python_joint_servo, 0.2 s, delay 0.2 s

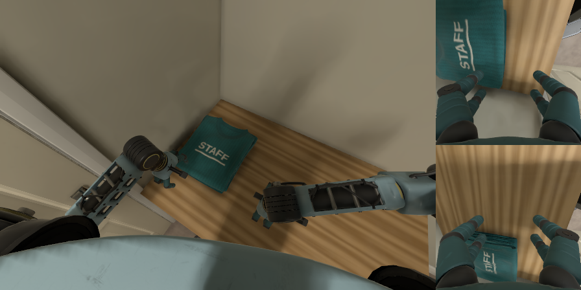R joints 65 43 -111 138 38 -89 -54, 273 -131 1001, 22 -10 -97, -89 37 -24, 79, tips 19 -48 131, 19 47 131, -19 47 131, -19 -48 131. L joints -13 32 -16 133 25 -93 13, 347 198 1001, 22 -10 -97, -91 33 -24, 79, tips 18 48 131, 19 -47 131, -19 -48 131, -19 47 131. Torso joints 898. Base. Head 8 58. Camera 121 10 1583, 52 7 -85, 14 -99 0
right.servo_j([1.134, 0.752, -1.937, 2.408, 0.655, -1.550, -0.944])
right.gripper.move(0.079)
right.move_thumb(0.019, -0.048, 0.131)
right.move_index(0.019, 0.047, 0.131)
right.move_middle(-0.019, 0.047, 0.131)
right.move_ring(-0.019, -0.048, 0.131)
left.servo_j([-0.232, 0.563, -0.277, 2.321, 0.435, -1.628, 0.234])
left.gripper.move(0.079)
left.move_thumb(0.018, 0.048, 0.131)
left.move_index(0.019, -0.047, 0.131)
left.move_middle(-0.019, -0.048, 0.131)
left.move_ring(-0.019, 0.047, 0.131)
torso.move(0.898)
base.move(0.000, 0.000, 0.000)
head.move(0.140, 1.012)

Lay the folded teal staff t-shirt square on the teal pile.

finish()
